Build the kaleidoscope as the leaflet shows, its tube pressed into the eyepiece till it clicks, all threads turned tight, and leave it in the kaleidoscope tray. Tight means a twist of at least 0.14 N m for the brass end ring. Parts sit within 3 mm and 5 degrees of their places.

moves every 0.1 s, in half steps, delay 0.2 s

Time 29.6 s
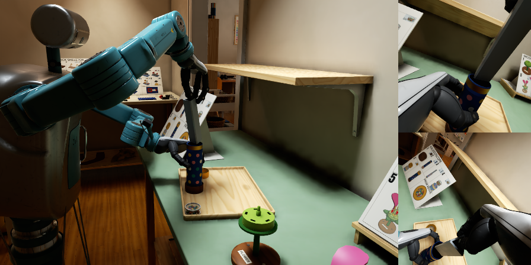C515 R498535474500600503571498571000t514535623i520549625m504551624e458514391 L498585474560546435427500432042t518482624i521425625m504424625e440572559

R500504500494500510500
R513502510488500516500
R522504518483500520500
R526506520483500520500
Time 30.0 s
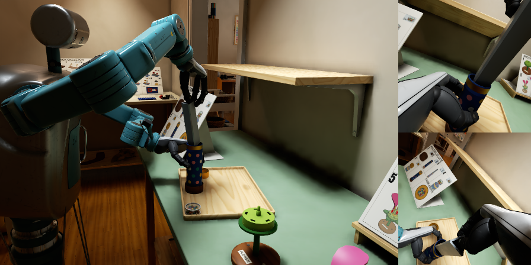C515 R497537473497600502571501570000t514535623i520549625m504551624e459514391 L498585474560546435427500432042t518482624i521426625m504424625e440572559

R520508517487500518500
R513514510
R505520503500500500500
R502516501
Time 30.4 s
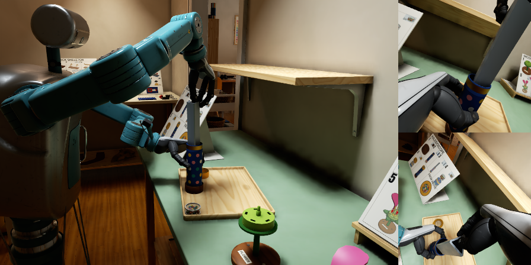C515 R501538477482598491570519569000t514535623i520549625m504551624e464512403 L498585474560546435427500432042t518482624i521426625m504424625e440572559

R500506500
hold
hold
hold
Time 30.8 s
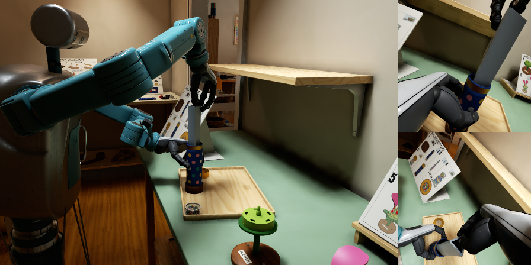C515 R501541477483598491570519569000t514535623i520549625m504551624e464513403 L498585474560546435427500432042t518482624i521425625m504424625e440572559

hold
R502516501
R502534501499500497500
R502548501e501514487
R500554500e500516488
